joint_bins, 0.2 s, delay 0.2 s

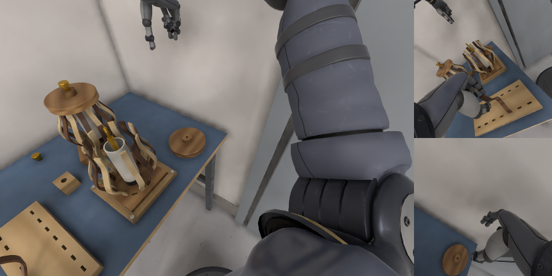R joints 130 26 -120 68 -91 102 -81, 625 -292 383, 0 0 -100, 34 -94 0, 72, tips 15 3 125, 24 90 126, 7 90 125, -10 40 66, -21 39 59. L joints 108 83 -101 124 117 -58 -33, 405 246 216, 3 -8 -100, -37 92 -9, 11, tips 16 -28 124, 15 -66 126, 7 -44 74, -10 -40 66, -21 -39 59. Torso joints 658. Base. Camera 113 -49 569, 53 -42 -73, -62 -79 0

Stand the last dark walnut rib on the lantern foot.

128 128 128 128 128 128 128 190 128 128 128 128 128 128 128 128 128 128 128 128 128 128 128 128 128 128 128 128 128 128 9 128 126 128 128 131 128 128 128 128 128 128 128 128 128 128 128 128 128 128
